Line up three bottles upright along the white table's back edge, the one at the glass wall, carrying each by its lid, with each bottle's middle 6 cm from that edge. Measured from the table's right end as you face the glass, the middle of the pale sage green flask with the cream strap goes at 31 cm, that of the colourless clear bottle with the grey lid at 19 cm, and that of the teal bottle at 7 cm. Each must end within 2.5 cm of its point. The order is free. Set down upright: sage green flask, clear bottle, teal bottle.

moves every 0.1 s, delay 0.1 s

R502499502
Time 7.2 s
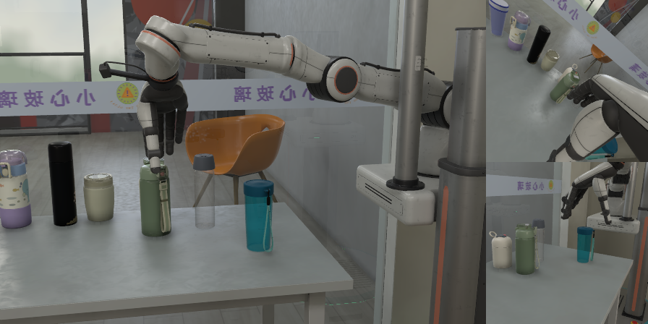C513 R450571562500600500481500598136t521485675i530648677m506649678r482650673l460647646e552528576

hold
Ri501500500m501500500r500485502l500497502
Ri503500500m502500500r501441491l502469509
Rm503500500r502416458l509424494
Ri503501500r503428424l511413455
Rr501466433l506444432
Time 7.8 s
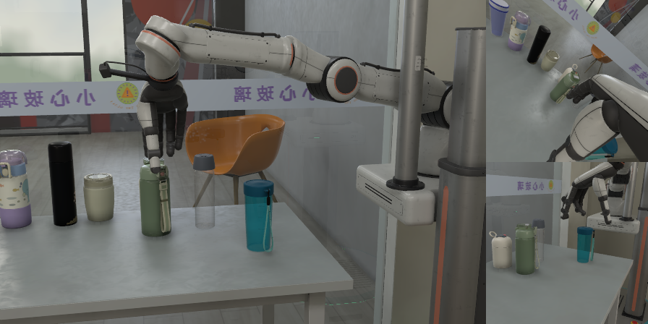C513 R450571562500600500481500598136t521485675i533648677m508649678r484575648l466590651e552528576

Rr501493463l502483450
Rr501500491l501500480
Ri500499500r501500497l501501494
R502499503500499500500t500506502i500494501m500494500l501501495e502487502
R504500505500498500500t500511502i500489501m500488500
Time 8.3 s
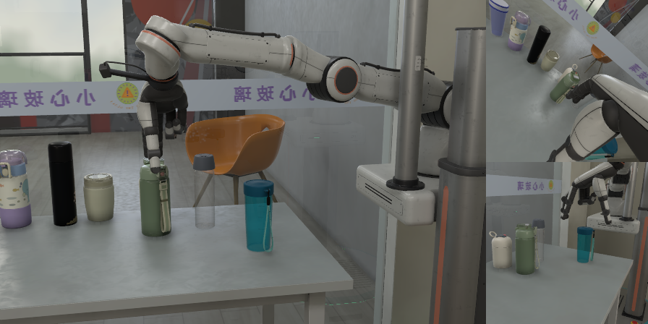C513 R450571562500600500480500598136t521485675i534643679m509648678r486557594l470555586e552526576

R506499507500497500500t500511501i500492499m500488500
R508499508500497499500t500511500i500496498m500488500
R508500509500496499500t500509499i500495498m500490500
R509501511500494499500t500504500i500496500m500495500
R512500514500492499500t500505500i500495500m500496500
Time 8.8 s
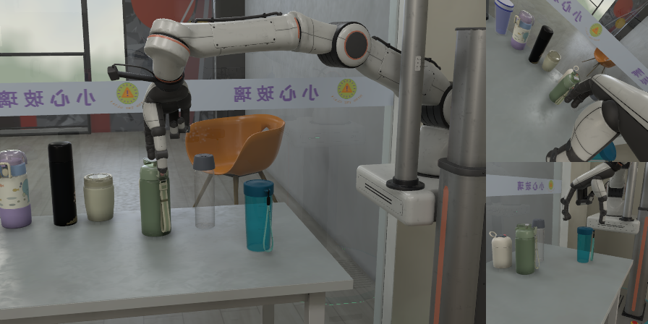C513 R452572565502600501474500597108t522502677i533632678m509631678r486557594l470555585e557509579

R513501516500491498500i500498500l500500499
R515501518501489498500t500509501i500497501m500496500r500501497l500501497
R517502519501488497500t500501500i500499500m500499500r500501500l501500500
R520502519501487497500r500500501l501500501
R522503521502486497500
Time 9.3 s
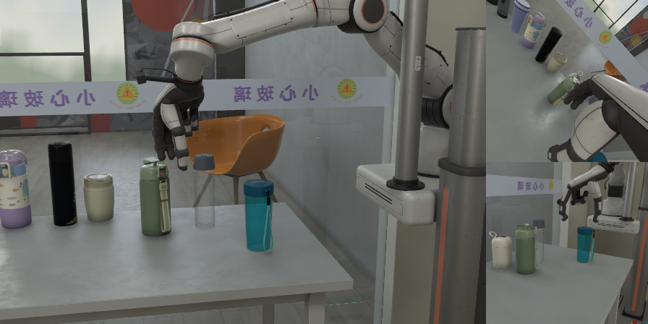C513 R460573574506600503455501589099t522507677i533628678m509627678r486557593l470556584e568490587

R523503521503484497500
R524504520503483497500
R526504519503483497500
R526504518503484497500
R526504517503483497500
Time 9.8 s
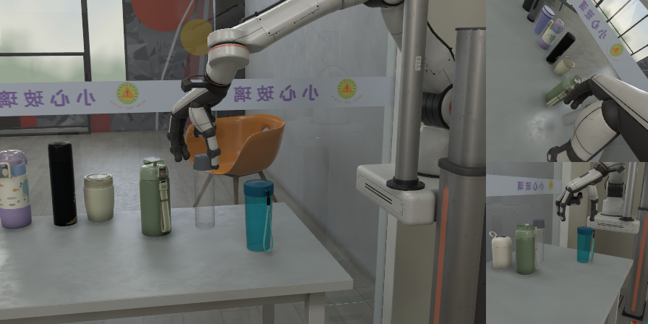C513 R473576585510599510429500570101t522505677i533628678m509628678r486557594l470555585e582475595

R526504515503483497500
R527504513504483497500
R527504511504483498500
R528504510504483498500
R528504510504483498500
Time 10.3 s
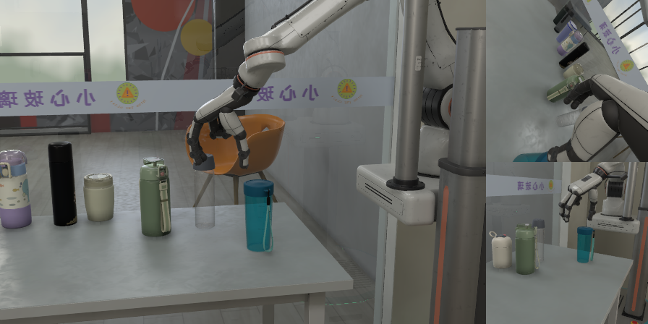C513 R487579593509597521409499542102t522505677i533628678m509628678r486557594l470555585e597466602

R528504508504484498500
R528504506504484498500
R529504504503483499500
R528504503503484499500
R524504502503487499500
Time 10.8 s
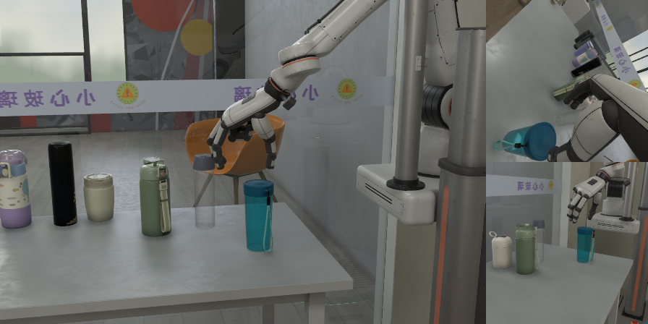C513 R502581597503595531401499511102t522505677i533628678m509628678r486557594l470555585e612460608

R516503501502491499500
R510501501501495499500
hold
hold
hold
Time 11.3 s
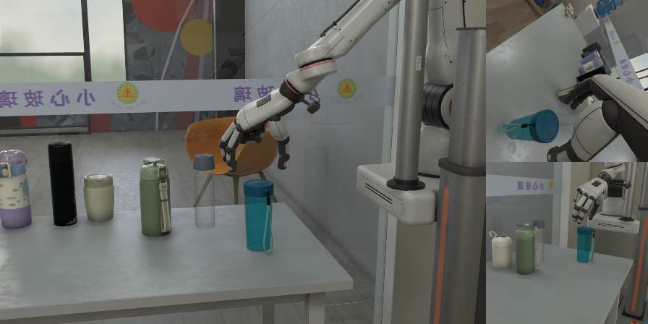C513 R508582597499594534400500498102t522505677i533628678m509628678r486557594l470555585e620459611

hold
hold
R501499502
hold
hold
R501500500m500499500
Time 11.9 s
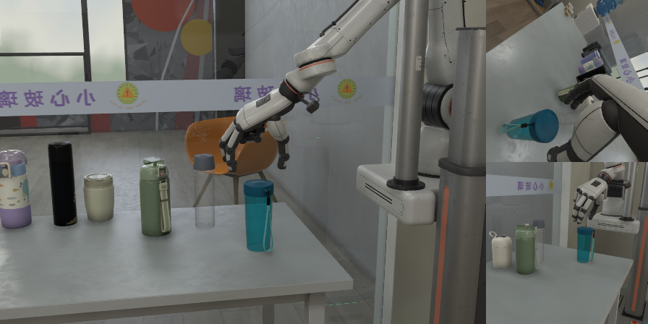C513 R508582598500594534400500499102t522505677i533628678m509628678r486557594l470555585e620459611

R503506498t500504500i500495500m500495500
R504514496500500501500
R505521495t500504500i500495500m500495500
R505524495t500504500i500495500m500495500
R503520498t500504500i500495500m500495500
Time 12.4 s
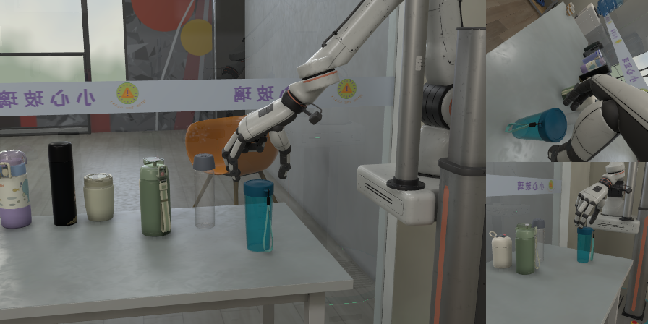C513 R510589596499594534400500499092t522509677i533623678m509622678r486557594l470555585e617460609

R502515500t500504500i500495500m500495500
R501508501t500504500i500495500m500495500
Rt500504500i500495500m500495500
Rt500504500i500495500m500495500
Rt500504500i500495500m500495500
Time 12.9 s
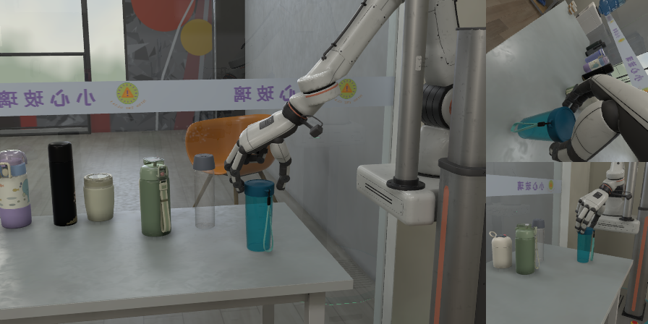C513 R510595595499594534400500499079t522515677i533615678m508615678r486557594l470555585e612460607

Rt500504500i500495500m500495500
Rt500504500i500495500m501495500
Rt500499500i500495500m501500500
R501499500i500495500
Rt500510500i500497500m500495499r500500498l500500498
Rt501522498i499493499m499490498r500500496l500500496
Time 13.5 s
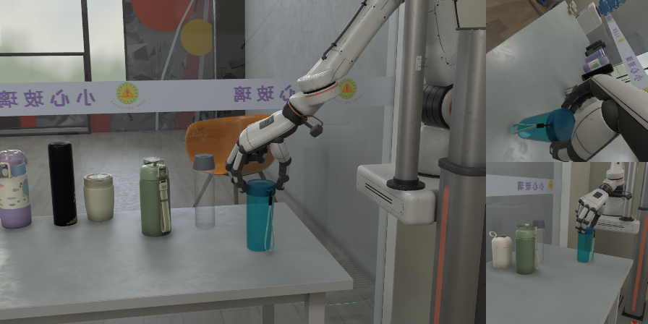C513 R510595595499594534400500499073t522515677i533608678m509611678r486557594l470555585e612460607

R501496501t501530496i499489498m499487497r500500496l501500496
R501493501i499488498m499487497r500500496l501501496
R501488501t501528495i499486497m500484496r500500496l501501496
R501484501r500500496
R501485500r500501496l501501497
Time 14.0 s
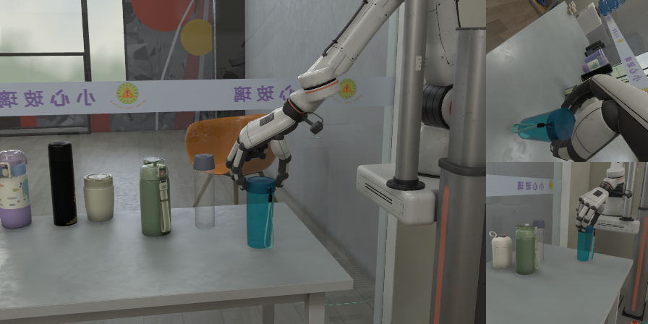C513 R510592595499594534400499499068t522519677i533608678m509610678r486557588l470556579e614460608

R501488500r500501496l500501497
hold
R500498501i499487498r500501496l500501497
R500499501
hold
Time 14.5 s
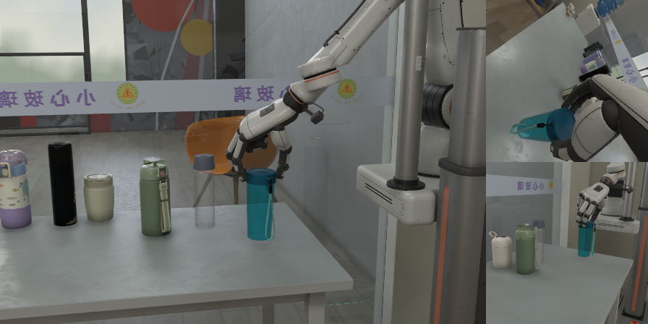C513 R510588595499594534400500499068t522519677i534607678m509609678r486558583l470558575e617459610

Rr499502498l500501498
hold
hold
Rr500502499
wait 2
R502499508500501500500
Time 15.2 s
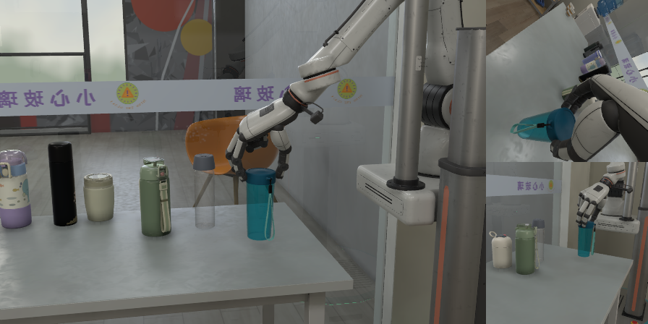C513 R510587595499594534400500499068t522519677i534607678m509610678r486561579l469559572e617459610

R502499518500502500500
R503499530500504500500
R504499539500506500500
R505499546500507500500
R505498550501507500500
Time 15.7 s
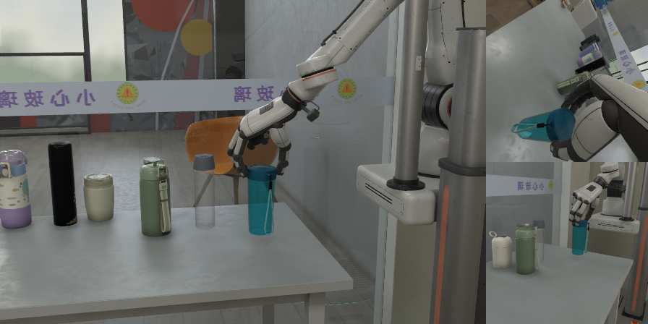C513 R511587610502594533400500506068t522519677i534607678m509610678r486561579l469559572e621459612

R506498553501507500500
R506498553501508500500
R506499553501508501500
R505499552501508501500
R506498553501508500500
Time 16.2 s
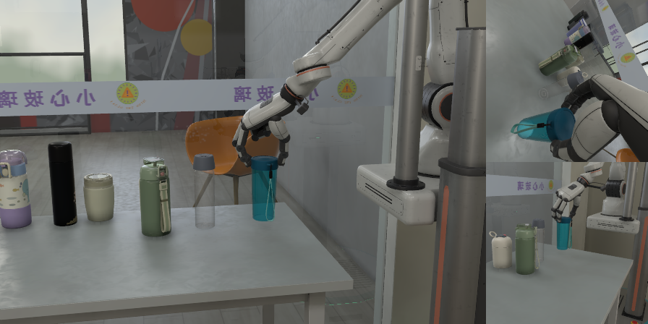C513 R514587638507594532402500520068t522519677i534607678m509610678r486561579l469559572e622459615

R506498553502508500500
R506498553502507500500
R505498553501507500500
R505500551501508500500
R505503549502508500500
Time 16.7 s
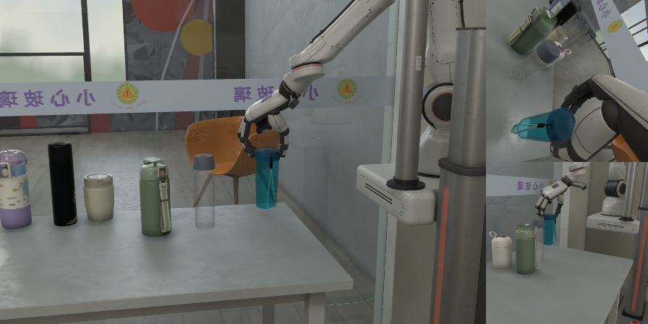C513 R516587665511594531405501532068t522519677i534607678m509610678r486561579l469559572e619459617

R504508537502505500500
R503513523502503500500
R502512511
R500508503
R500505499501500501500
